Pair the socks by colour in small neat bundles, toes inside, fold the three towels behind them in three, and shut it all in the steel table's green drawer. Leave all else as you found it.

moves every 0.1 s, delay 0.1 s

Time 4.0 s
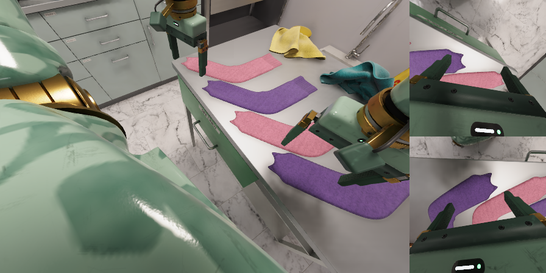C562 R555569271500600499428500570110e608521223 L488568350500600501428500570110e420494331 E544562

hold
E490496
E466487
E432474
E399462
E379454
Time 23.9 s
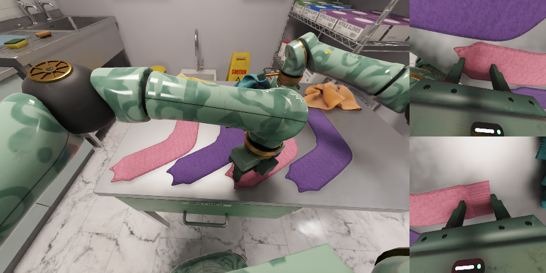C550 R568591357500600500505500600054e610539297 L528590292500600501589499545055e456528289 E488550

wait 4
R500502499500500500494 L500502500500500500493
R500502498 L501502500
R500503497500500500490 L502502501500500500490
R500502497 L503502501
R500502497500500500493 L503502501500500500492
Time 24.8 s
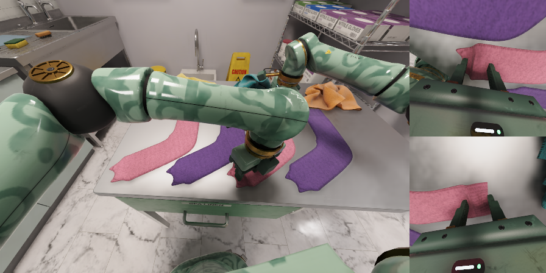C550 R568591356500600500505500600043e610539297 L529590292501600501589499545044e457528289 E488550

R500503497 L503502501
R500503496500500500495 L503502501500500500494
R500503496 L503502501
R501503497500500500493 L503502501499500500494
R501502497 L503502501
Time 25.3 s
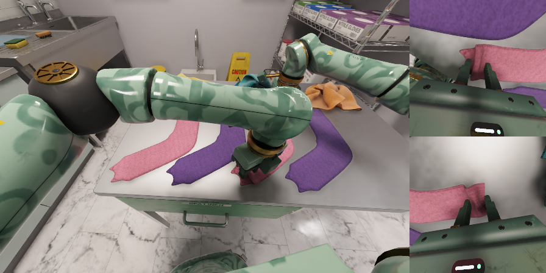C550 R567591354500600501505499600024e611539296 L530590292501600501589499545024e458528289 E488550

R501503497500500500494 L502502501500500500494
R501503496 L503502502
R500503496499500500494 L503502502500500501494
R500503497 L503502501
R500503497500500500496 L502502501500500500496
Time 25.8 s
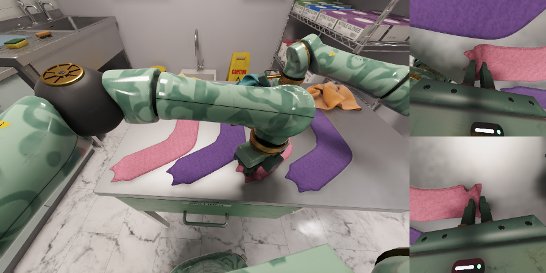C550 R568591353500600501505500600012e612539295 L532590293500600500589500546012e460528289 E488550

R500503496 L502502501
R500503496 L503502501500500500495
R501502497 L503503501
R501503497 L502502501
L501502501
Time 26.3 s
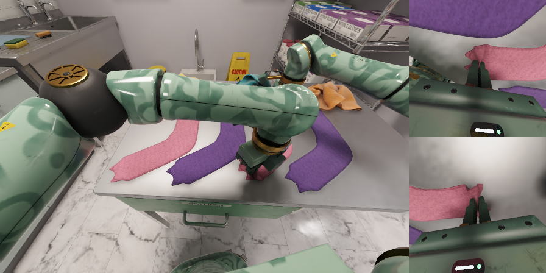C550 R567591351500600501505499600007e613539295 L533590294500600500589500546003e461529289 E488550

hold
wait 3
R499494499499500499500 L499494500
R497484499498500499500 L497484500
R495472500499500500495 L495472500
R493464499 L493465499
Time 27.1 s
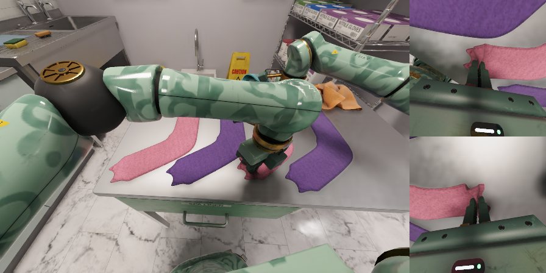C550 R567588351500600500505500600006e613538295 L532587294500600500589500545003e460527288 E488550

R492461497 L492461497
R491461497 L491461497
R490462496 L490463496
R489465495 L489466495
R487471494 L487471494
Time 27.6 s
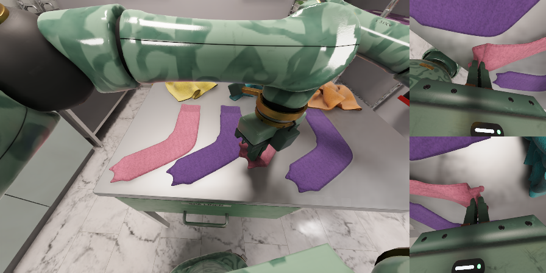C550 R563569350500600500505500600004e610529297 L528568293501600501589499546003e456514286 E488550

R483477494 L484476494
R478481492 L478480492
R472482490 L472482490
R467483488 L467484488
R464486488 L464486487
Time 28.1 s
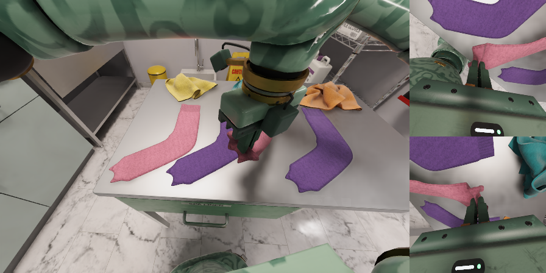C550 R553557346500600500505500600004e604522300 L518556289501600501589499545003e446505284 E488550

R462489488 L463489489
R462492490 L463493490499500501500
R463496492 L463496492
R465500494 L464499494
R465502496e474504512 L465502496
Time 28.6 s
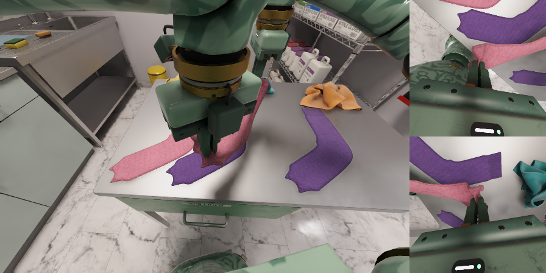C550 R534552341501600500505500600004e593518306 L499551284500600501589499545003e427501281 E488550

R465504497e472505512 L465504497
R467505497e474506510 L466505497
R470505498 L470506498
R476506498 L476506498
R482506500 L482506499
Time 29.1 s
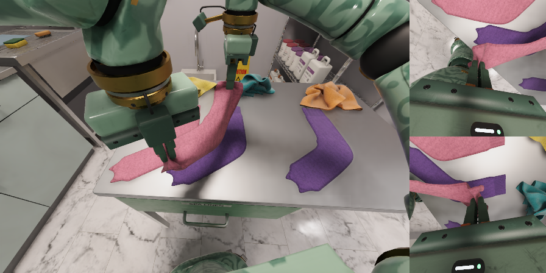C550 R516554340501600499505500600004e579520311 L482553282500600500589499545003e410504277 E488550

R491504500 L490503500
R497501499
hold
hold
hold
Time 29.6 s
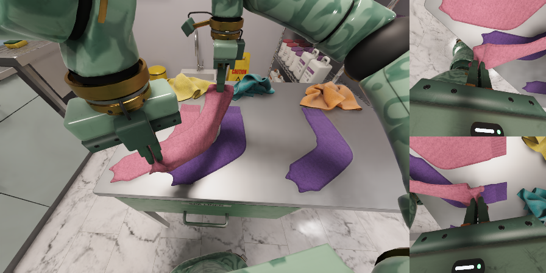C550 R511556340500600500505500600004e575521312 L477555283500600500589500545003e405506275 E488550

hold
hold
hold
hold
hold
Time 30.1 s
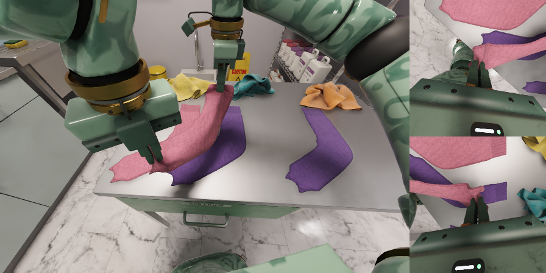C550 R511556340500600500505500600004e575521312 L477555283500600500589500545003e405506275 E488550

hold
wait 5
R496504501 L497504500
R493509502 L493510502500499500500
R489514504500499500500 L488515504
R487517505 L486517505
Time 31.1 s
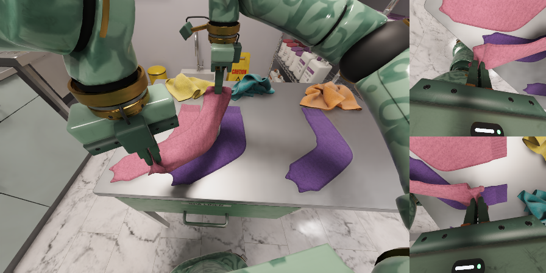C550 R509558341500600500505500600004e574522313 L475557283500600500589500546003e404508275 E488550

R486518506 L485518505
R485517506 L485518506
R485518506 L485518506
R485518507 L486518506
R485518507 L485518507
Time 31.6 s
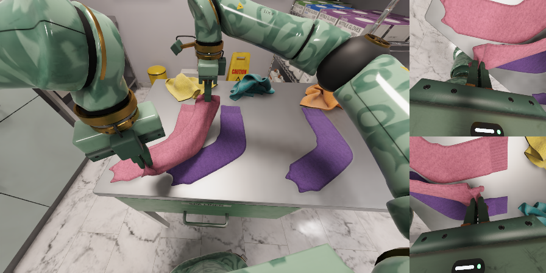C550 R502568344500600499504501600004e567527315 L467567287500600500589500546003e397517274 E488550

R485517507 L485517508
R485517508 L485517508
R486516509 L485517508
R486517509 L485517508
R485517508 L485517509
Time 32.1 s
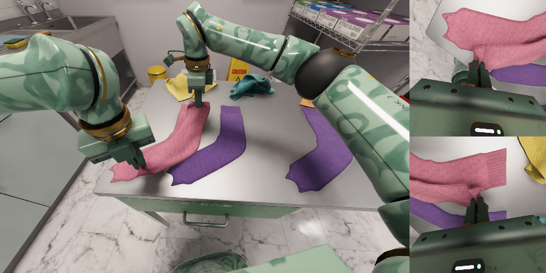C550 R494577349500600499504501600004e558532315 L459576291500600500589500546003e391526272 E488550

R485517508 L486517509
R486517509 L486517508
R487515509 L487516508
R488513508 L488513508
R491511506 L491510506
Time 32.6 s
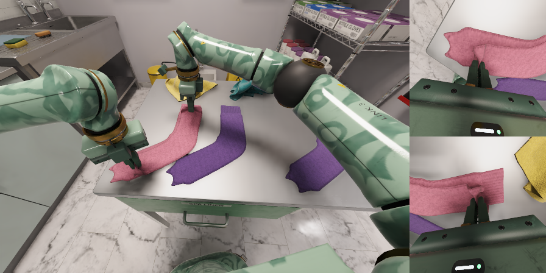C550 R487586353500600499504501600004e548537315 L452585296500600500589500546003e386534268 E488550

R494508504 L493508504
R497504502
L499501500
hold
R500499499
R500498499 L501499499
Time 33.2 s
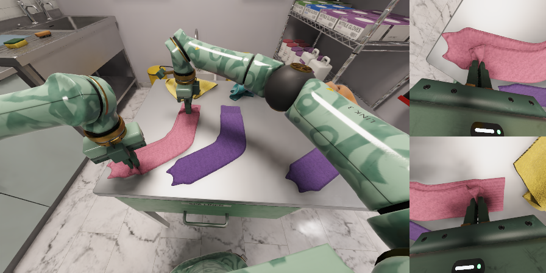C550 R484589355500600500504500600004e544539314 L449588298500600500589500546003e384537267 E488550

R503493498 L503493498
R506487496 L507487496
R510481493e514494503 L510481493
R513477492 L512477492
R513476491 L513475492
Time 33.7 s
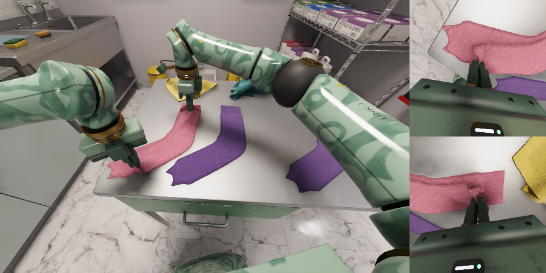C550 R487583353500600500504500600004e547536315 L452582296500600500589500546003e386533268 E488550

R513474491500501500500 L513475492499500500500
R513475491 L513476491
R514476492 L514476492
R513478492 L513478493
R511480493 L511480493
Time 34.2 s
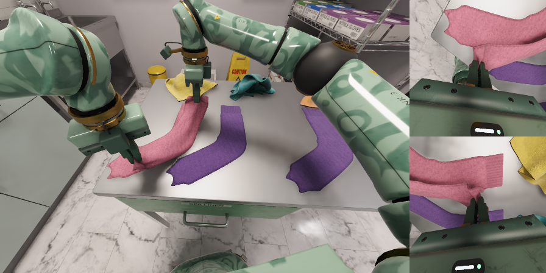C550 R494570349500600500505500600004e556530315 L459570292500600500589500546003e390522270 E488550

R509484494 L509484494
R507488495 L507488495
R504493497 L504493497
hold
L500499500
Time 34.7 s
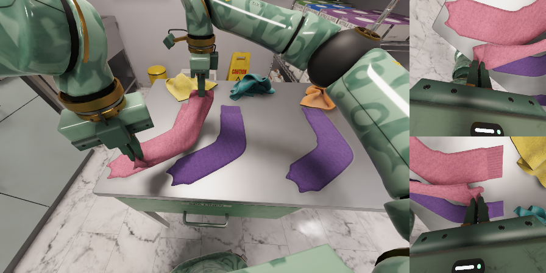C550 R498564347500600500505500600004e561525315 L463564289500600499589500546003e393516271 E488550

hold
hold
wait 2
R497504501 L497504502
R495509503 L493509504501501500500
R491514505500501500500 L489515507501502500500
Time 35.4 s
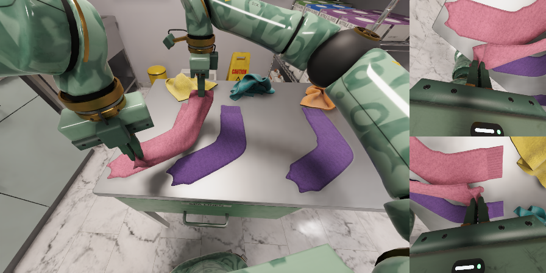C550 R497565347500600500505500600004e560525315 L462564290500600499589500546003e393516271 E488550

R489517506 L488518508
R489519507500502500500 L487519509500502500500
R489519507 L487519509e491523497
R489519506 L487519509501501500500
R489519506501501500500 L487519509501501500500
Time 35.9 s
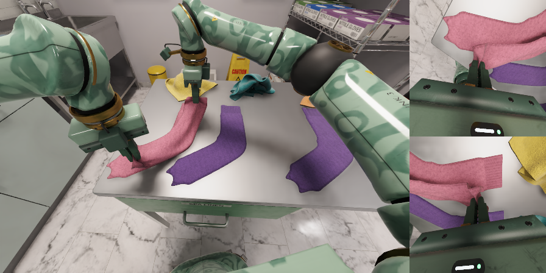C550 R492574351500600499507501600004e554530315 L456573295500600500590500543003e389526270 E488550

R490520506e486515500 L487520508
R489519507500501500500 L488520508500501500500
R490518506 L489518508
R491515505 L490516507
R493513503501501501500 L492513505
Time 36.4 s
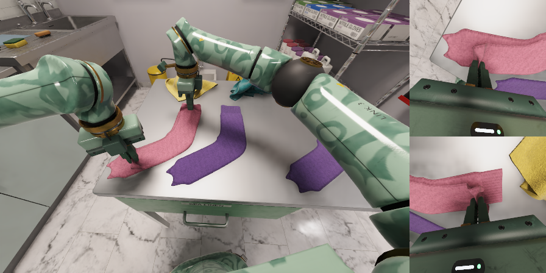C550 R486584354501600499509501600004e546537314 L450584299500600500591500542003e385536267 E488550

R495510503 L494510503500501500500
L497505502
R499501500 L499501500
hold
hold
